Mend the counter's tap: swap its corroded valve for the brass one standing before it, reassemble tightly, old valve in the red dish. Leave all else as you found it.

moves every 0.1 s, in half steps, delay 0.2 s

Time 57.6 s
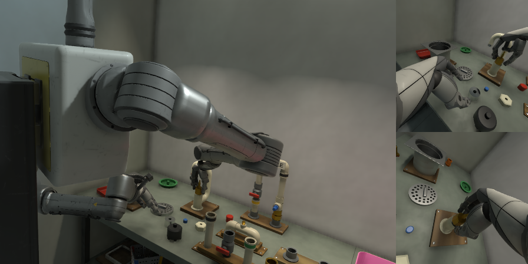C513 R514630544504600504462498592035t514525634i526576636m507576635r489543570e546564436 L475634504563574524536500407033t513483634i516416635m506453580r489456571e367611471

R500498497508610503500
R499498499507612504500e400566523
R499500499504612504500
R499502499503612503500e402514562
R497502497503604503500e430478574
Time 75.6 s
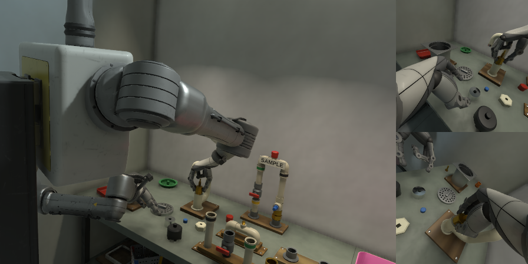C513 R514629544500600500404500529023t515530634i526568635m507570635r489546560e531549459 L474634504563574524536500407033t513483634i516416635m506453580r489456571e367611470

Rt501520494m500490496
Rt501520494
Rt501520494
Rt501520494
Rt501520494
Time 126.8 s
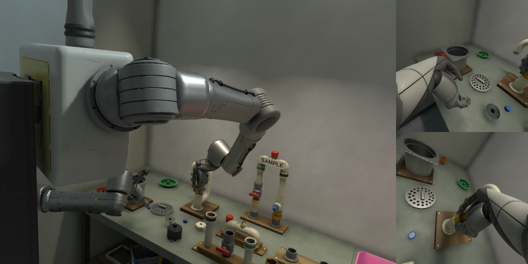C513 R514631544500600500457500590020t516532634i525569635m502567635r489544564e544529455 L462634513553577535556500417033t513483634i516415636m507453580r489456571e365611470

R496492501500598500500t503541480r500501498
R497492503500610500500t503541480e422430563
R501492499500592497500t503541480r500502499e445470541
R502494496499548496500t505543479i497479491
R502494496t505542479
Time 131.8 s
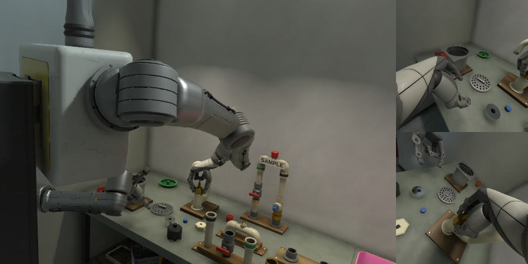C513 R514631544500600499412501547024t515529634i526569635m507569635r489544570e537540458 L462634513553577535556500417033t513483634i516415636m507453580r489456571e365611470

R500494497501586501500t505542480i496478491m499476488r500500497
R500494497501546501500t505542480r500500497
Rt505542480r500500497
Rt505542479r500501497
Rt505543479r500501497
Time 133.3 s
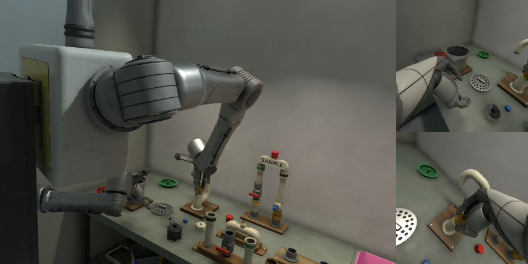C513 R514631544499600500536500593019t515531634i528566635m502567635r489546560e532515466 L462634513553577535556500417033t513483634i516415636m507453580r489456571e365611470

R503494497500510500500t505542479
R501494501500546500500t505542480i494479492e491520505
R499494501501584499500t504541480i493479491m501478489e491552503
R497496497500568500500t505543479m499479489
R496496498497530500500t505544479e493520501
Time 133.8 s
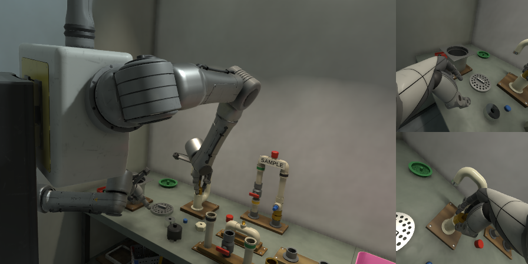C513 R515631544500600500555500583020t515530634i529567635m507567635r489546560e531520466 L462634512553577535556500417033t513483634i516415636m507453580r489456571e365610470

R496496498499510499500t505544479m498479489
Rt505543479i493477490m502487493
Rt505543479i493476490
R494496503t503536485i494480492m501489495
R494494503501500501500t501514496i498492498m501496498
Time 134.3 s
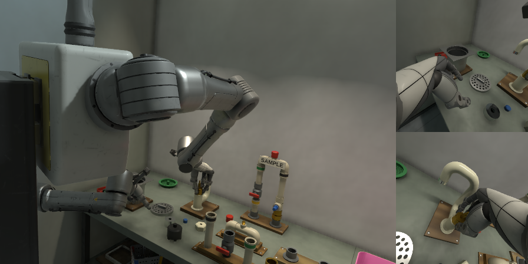C513 R515631543500600500571500570018t515532634i528569635m504562633r489546560e531522466 L462634512553577535556500417033t513483634i516415636m507453580r489456571e365610470

R494494503501496501500t500499500i501500500m500501500e509510495
R493492501503498500500e513516490
R493492501504500499500i500501500e510514490
R494492500507502496500t500501500m500500499e509518492
R493492498509500495500t500499499i500502499m500502499e510520490
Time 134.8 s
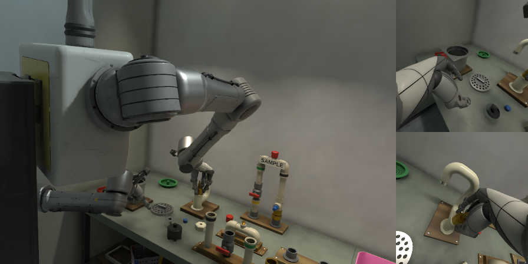C513 R515630543501600501570499572022t515528634i529570636m504564634r489546560e533524465 L462634512553577535556500417033t513483634i516415636m507453580r489456571e365610470

R493494498507500496500t500496499i500506500m500507500r500499503e506518495
Rt499494499i498508500m502512500r500498506
Rt499496500i498505500m502513501r500497507
Rt500499501i498501500m503507501r500498507
R500498497t500501501m502501501r500499505
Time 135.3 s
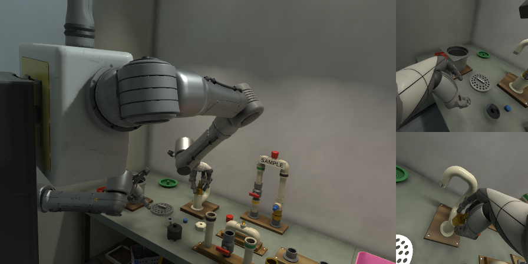C513 R514630544504600506570493571038t514523633i527578635m505577634r489544566e534527463 L462634513553577535556500417033t513483634i516415636m507453580r489456571e365611470

Ri499499500r500500503
Rt500501500m500498500
R502498496r500500501
hold
hold
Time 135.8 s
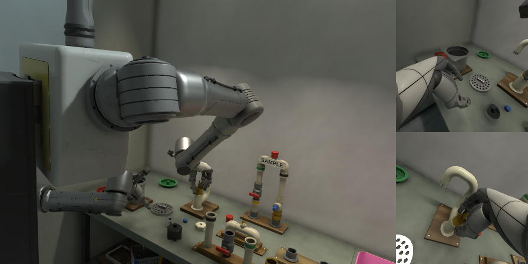C513 R514630544504600506570493571037t514524634i526577635m507577635r489543571e534527463 L462634513553577535556500417033t513483634i516415636m507453580r489456571e365611470

hold
R500502500t500502500
R500504500500494500500t501508499i499497500m500497500r500500499e510520488
R499502499499456499500t500503500i500499500m500499500r500501500e538522467
R500500497497416494500t500499500e558514451
R503498497497396494500t500498500r500500501
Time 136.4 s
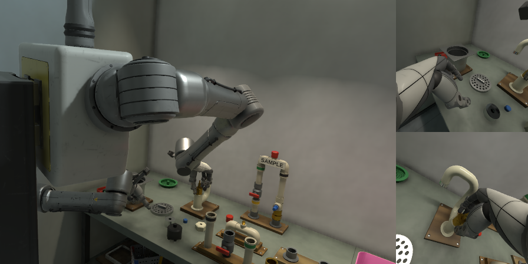C513 R514630544504600505565494575032t515527634i525575635m507576635r489543571e538530460 L462634513553577535556500417033t513483634i516415636m507453580r489456571e365610470

R502498496496400496500t500498500
R502496496499436499500t500499500
R499498496500476500500
R497498497
hold
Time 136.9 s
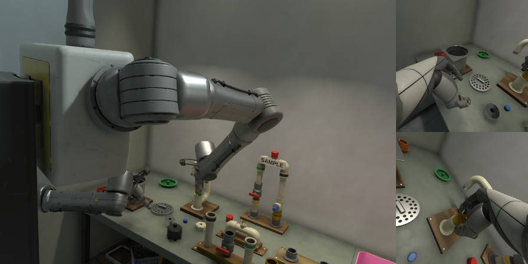C513 R515631544504600505498495600035t514525634i526576635m507576635r489543572e546529453 L462634512553577535556500417033t513483634i516415636m507453580r489456571e365610470

R500498497501500501500
R500498497
R500498497499500501500t501504500i500497500m500497500
R500498500497502503500t501505500i500495500m500496500
R499498501496502504500t501505500i500495500m500496500
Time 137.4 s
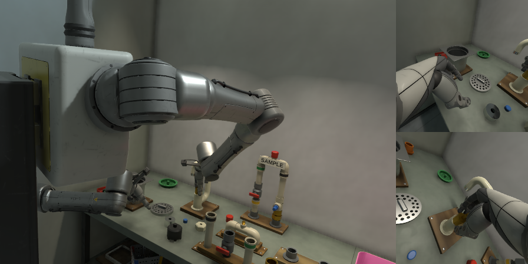C513 R514631544504600506497494600034t514525634i526576635m507576635r489543572e546529453 L462634512553577535556500417033t513483634i516415636m507453580r489456571e365610470

R499498499496502504500t500499500i500495500m500496500
R499498499494504503500i500495500m500496500
R500498500494504503500i500499500m500495500
R501498499497520503500t501510498i499496499m500497499r500500499
R500500497499550501500t503528491i498488495m499490495r500500497
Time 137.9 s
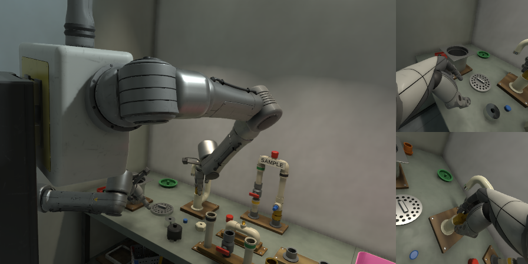C513 R514631544501600501500499600027t515527634i526570636m507570635r489543572e544526456 L462634512553577535556500417033t513483634i516415636m507453580r489456571e365610470

R499500496500572500500t504535487i497484494m499487493r500500497
R500498497500578497500t504534487i497484494m499485493r500500497
R500498497500562497500t504537485i496482494m500484493r500500497
R497498497500532500500t505541482i496479492m500485493r500500497
R496498498500510500500t505542480i496478491m499484492r500500497
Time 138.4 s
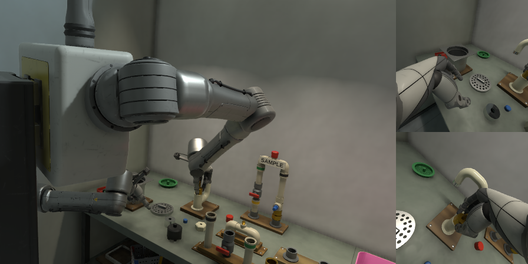C513 R515631544500600500549500587021t515530634i526568635m506567633r489543568e540530459 L462634512553577535556500417033t513483634i516415636m507453580r489456571e365610470

Rt505542480r500501497
Rt505542480r500501497
R496498501500528500500t505541480r500501497
R497498503500572500500t505541480m500484493
R496498501500578500500t505542480r500501498e445528535
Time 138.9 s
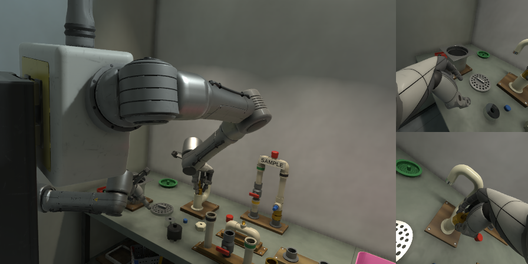C513 R515631544499600500557500582020t515531634i528568635m505566633r489544563e538531460 L462634512553577535556500417033t513483634i516415636m507453580r489456571e365610470

R493498504499544499500t505542480i494479492
R493498507t505542480r499502499
R493498507501508499500t505541480
Rt505541480i493477491
Rt505541480
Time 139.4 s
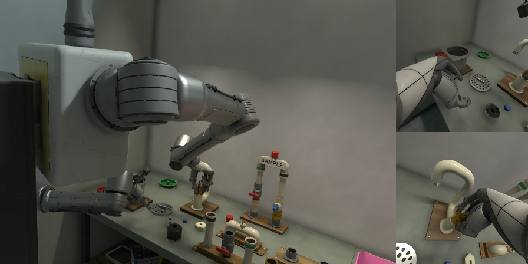C513 R515631543500600499584500555017t516532633i528570636m505559631r489546560e533534463 L462634512553577535556500417033t513483634i516415636m507453580r489456571e365610470

R491496511500502500500t502522493i497488497m500496498
R491496511501496501500t500499500i499500500m500501500
R491494511501496501500i500501500
Rm500502501
R491494508t500501500i500501500m500501500
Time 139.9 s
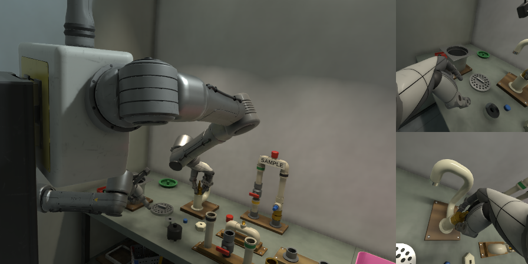C513 R515631543500600500583500556020t515529634i527572636m505560631r488547560e533534463 L462634512553577535556500417033t513483634i516415636m507453580r489456571e365611470

R491492505t500502499i500501500m500501500
Rt500499499i500504500m500505500
Rt499495499i499507499m501513501r500498505
Rt499495500i499505500m501515502r501497507
R499496501500498500500t500498501i499501500m502514502r501497507
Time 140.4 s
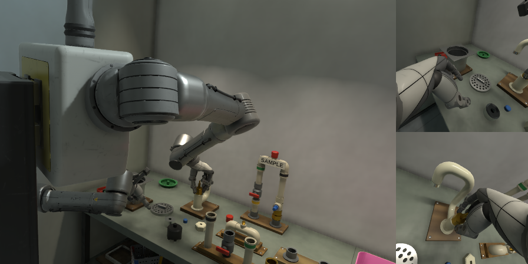C513 R514630544500600500583500555030t515526633i527576636m504569633r488546561e533533463 L462634512553577535556500417033t513483634i516415636m507453580r489456571e365610470

Rm502504502r500499506
Rm501499501r500500504
R502486496m500497500
R499464496m500498500r500500501
R499444493501500499500
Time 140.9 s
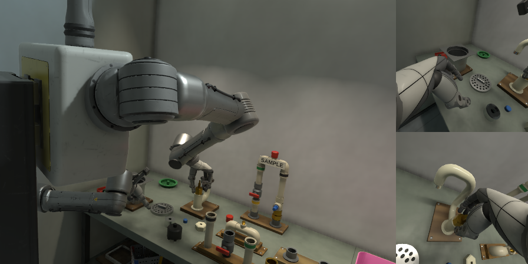C513 R514630544500600500583501556038t514524634i526577636m507579635r489544570e533533463 L462634513553577535556500417033t513483634i516415636m507453580r489456571e365610470

R502432487e518450496
R516434474503500494500e527446488 L500498497499500501500
R537448454507500487500e542456471
R555460439512500483500e552466459 L500498497
R566462430513500482500e555466453
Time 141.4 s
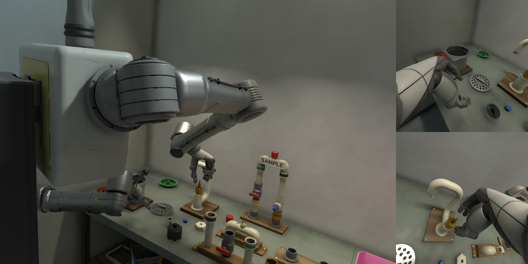C513 R518614539505600503583494556037t514524634i526577636m507577635r489544571e540520459 L462634513552578535556499417033t513483634i516415636m507453580r489456571e366611470

R570460426512500481500e555464448
R569462424512500481500e554468443
R569462424513500479500e551472441 L503500497501502499500
R570462426513500479500e546474440 L510504496503508500500
R570462426513502479500e549496429 L521508496501516501500
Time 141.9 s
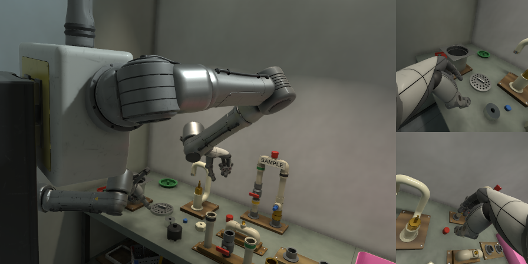C513 R535604522521597515580475554037t514524634i526577636m507577635r489544571e555511445 L462634512553578535556499417033t513483634i516415636m507453580r489456571e365610470

R570464426513502479500e553512417 L533510497499524501500
R570464426513500479500 L541512494499530501500
R570464426513500479500e545510408 L545514493499534501500e504496554
R569464427513500479500e541512404 L543514496499534501500
R569466427513500479500e534518399 L535512497499528501500
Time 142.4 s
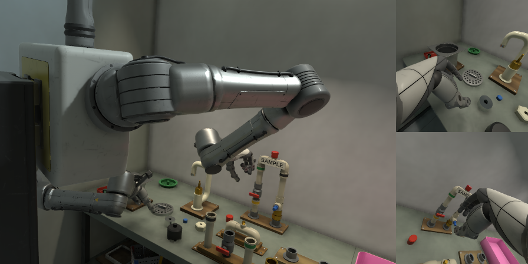C513 R554593503538588527573453549037t514524634i526577636m507577635r489544571e568511422 L471637511557578524538500407033t513483634i516415636m507453580r489456571e366610480

R561470434512502481500e528516407 L524508496500520500500
R548476446510502485500e521520420
R532482464506500489500e514520437
R515492483
L497500500
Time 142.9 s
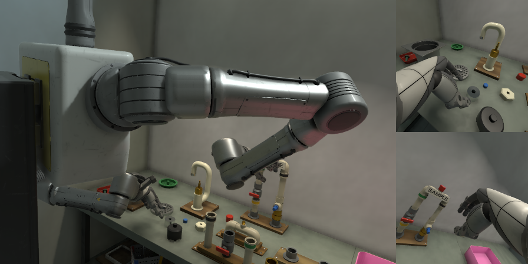C513 R571584486552577536564437543037t514524634i526577636m507577635r489544571e574515399 L478640510560579513520500402033t513483634i516415636m507453580r489456571e367610486

R499498501
hold
R499498499
R499498499501500499500
R497498500
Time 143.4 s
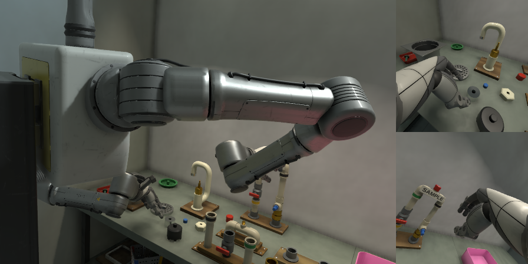C513 R572584486553577536564436543037t514524634i526577636m507577635r489544571e574515398 L478640510560579513520500402033t513483634i516415636m507453580r489456571e367610486

hold
hold
hold
L510514502
L524530505
L530540505
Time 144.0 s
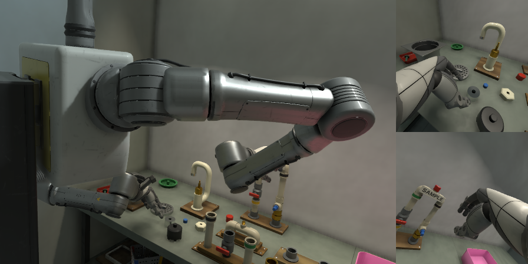C513 R572584486553577536564436543037t514524634i526577636m507577635r489544571e574516399 L478640510560579513520500402033t513483634i516415636m507453580r489456571e367610486

L530540505
L527534505e529506508
L518526505e524504511
L510514502
hold
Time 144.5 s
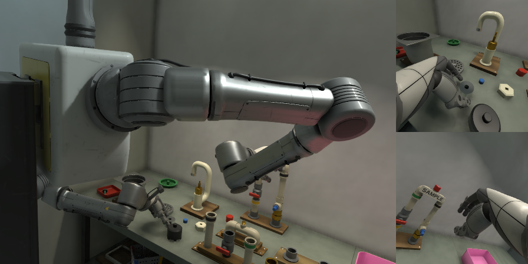C513 R572584486553577536564436543037t514524634i526577636m507577635r489544571e574516399 L486650511560579513521500402033t513483634i516415636m507453580r489456571e375612487

hold
hold
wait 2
L499500501
L497500503
hold
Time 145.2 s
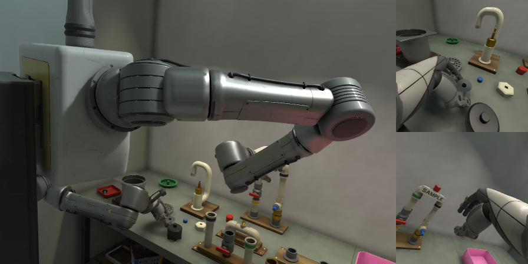C513 R572584486553577536564436543037t514524634i526577636m507577635r489544571e574516399 L487652512560579513520500402033t513483634i516415636m507453580r489456571e375612487

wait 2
Lt500497500i500504500
Lt501495500i500506500
Li500506500
Lt501496500i500506500
Lt500496500i500506500
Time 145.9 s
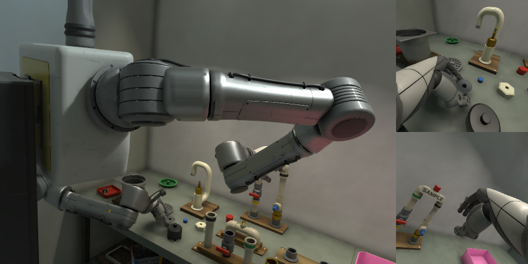C513 R572584486553577536564436543037t514524634i526577636m507577635r489544571e574516399 L487652512560579513520500402026t514479634i516420636m507453580r489456571e375612487

Lt501496500i500507500
Lt500500499i500502500
L499496499t500494499i501508498m500500499
L499482499t501486497i502514496m500500496r500500497
L499466501t501481496i502517495
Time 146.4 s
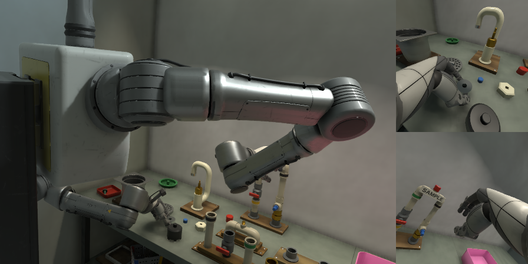C513 R572584486553577536564436543037t514524634i526577636m507577635r489544571e574516399 L487652512560579513520500402022t514478634i516425636m507453580r489456571e375612487

L504444507t501481496m500500497r500500497e511500509
L510424510t501481496m500500497r500500497e519502515
L511408514t501481496i502516496m500500497r500500497e528504515
L514402517t501481496m500500497r500500497e538504517
L518402522t501481496m500500497r500499497e549504523
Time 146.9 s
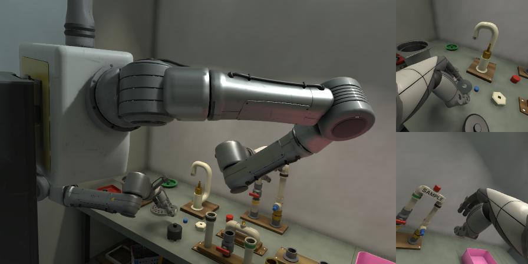C513 R572584486553577536564436543037t514524634i526577636m507577635r489544571e574516399 L489635514560579512520500402021t514477634i516427635m507453574r489456566e378612489

L523406530t501482496m500500497r500499497e560504529
L535426546t501482496i503517495m500500497r500499497e568500537
L551448562t501482496m500499497r500499498e572494547
L559472574t501482496e568488551
L560490578t501482496m500499498r499498499e559484548
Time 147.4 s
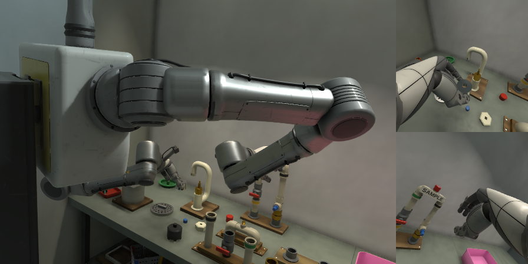C513 R572584486553577536564436543037t514524634i526577636m507577635r489544571e574516399 L498614525560579512520500402021t514476634i517427635m507453569r489455561e394613498

L555496572t501482496e551484545
L548500562t501482496e543484539
L533510543t501482496
L518522525t501482496
L504536510t502482496
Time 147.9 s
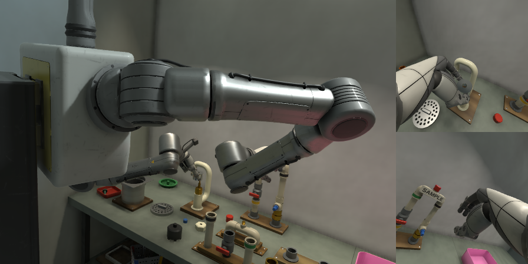C513 R572584486553577536564436543037t514524634i526577636m507577635r489544571e574516399 L513614543560579512520500402021t514476634i517427635m507452567r488453560e406609508

L499542501t502482496
L497528500t502482496
Lt502482496
Lt502482496
Lt502482496
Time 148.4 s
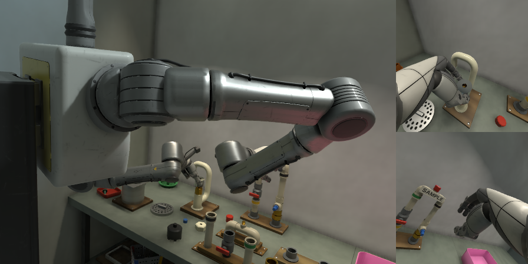C513 R572584486553577536564436543037t514524634i526577636m507577635r489544571e574516399 L513621544560579513520500402021t514476634i517427635m507452567r488453560e405609507

Lt502482496
L497500500t502482496
L499502501t502482496
L499504501t502482496
L497506500t502482496
L497508500t502482496e500498506
L499510499t502482496e500498506
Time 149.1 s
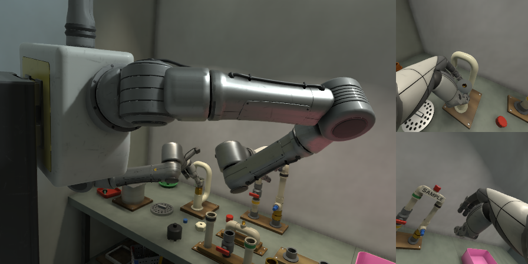C513 R572584486553577536564436543037t514524634i526577636m507577635r489544571e574516399 L513622544560579513520500402021t514476634i517427635m507452567r488453560e404610506

L499510499t502482496
L497508500t502482496
L497508500t502482496
L497508500t502482496
L499508499t502482496
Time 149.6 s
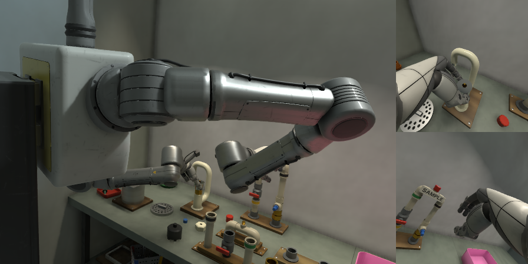C513 R572584486553577536564436543037t514524634i526577636m507577635r489544571e574516399 L513626544560579513520500402021t514476634i517427635m507452567r488453560e403610507

L499508499
L499508499
L497508500
L497510500
L499510499
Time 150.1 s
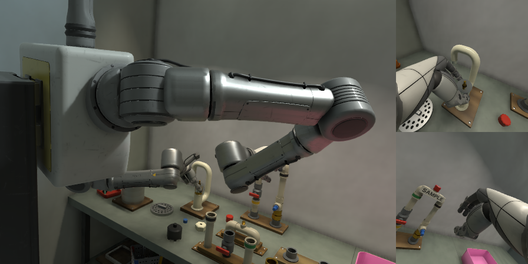C513 R572584486553577536564436543037t514524634i526577636m507577635r489544571e574516399 L513628544560579513520500402021t514476634i517427635m507452567r488453560e403610506

L499508499
L497508500
hold
hold
hold
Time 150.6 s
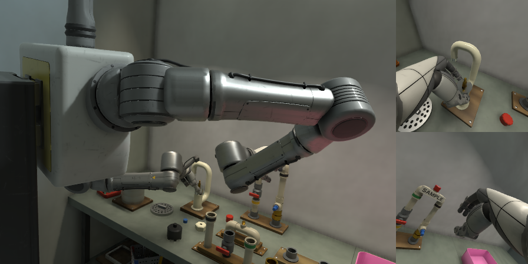C513 R572584486553577536564436543037t514524634i526577636m507577635r489544571e574516399 L513630544560579513520500402021t514476634i517427635m507452567r488453560e402610505

Lt501491498i501508498
L499498499499500501500t500499500i500501500
L499498499500500500500t500501500i500499500
hold
Lt500501500
Lt500501500i500499500
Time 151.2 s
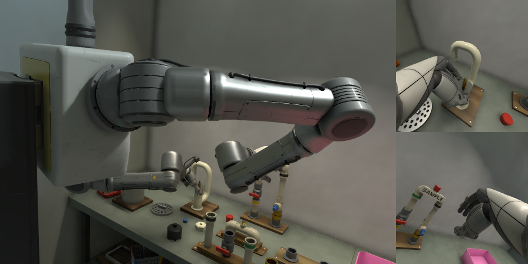C513 R572584486553577536564436543037t514524634i526577636m507577635r489544571e574516399 L513630544560579513520500402024t514478634i517424636m507452567r488453560e403610505

Lt499505500i500495500m500500501
L496496498t499507500i500490500m500501506r500502505
L489486497t499505500i500492500m500502508r501503507
L482470495t500501500m500502508r501503507e493496510
L475452488m500500506r500501505e491496511
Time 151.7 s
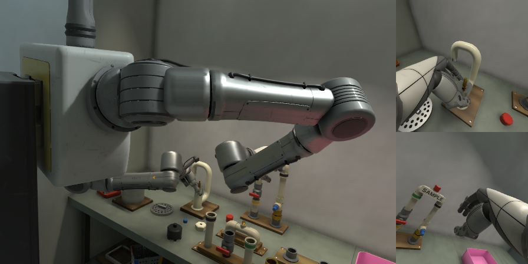C513 R572584486553577536564436543037t514524634i526577636m507577635r489544571e574516399 L512628544560579513520500402034t513485634i517415636m507453574r489456566e402610505

L474440478500504503500m500499504r500500504
L487442454498508510500r500500503
L505450432500512514500m499500502
L515470414500516517500e546502490
L517494407498516518500e542502483
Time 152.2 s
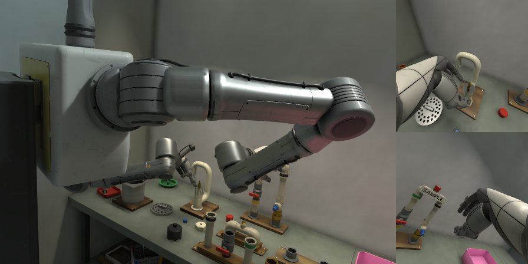C513 R572584486553577536564436543037t514524634i526577636m507577635r489544571e574516399 L508616535556582509515501401034t513484634i517415636m507453580r489456571e403610505

L515524414498516518500e532504478
L512550428498518518500e518504481
L509572448498518518500e505504487
L507582466497516517500e497502494
L503576477497514514500e496500498
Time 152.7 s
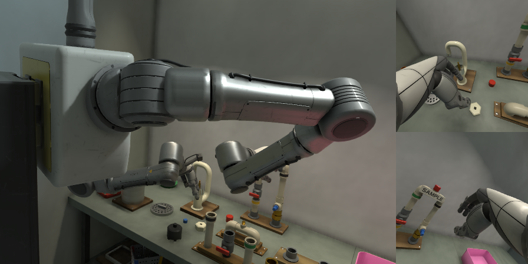C513 R572584486553577536564436543037t514524634i526577636m507577635r489544571e574516399 L512625514542591501500502400034t513484634i517415636m506453580r489456571e409611500

L502560484498510510500e497500500
L499532490500506506500
hold
L497498500
hold
